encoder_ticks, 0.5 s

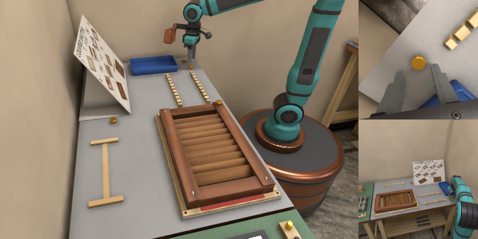R joints 22 -6 117 0 69 8, 537 -197 56, 0 0 -100, 50 86 0, 38. Camera 793 966 607, -13 -77 -62, -99 16 2
2304,1982,3378,2048,2830,2135,38

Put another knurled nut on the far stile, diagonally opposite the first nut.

2302,1984,3387,2048,2818,2137,38
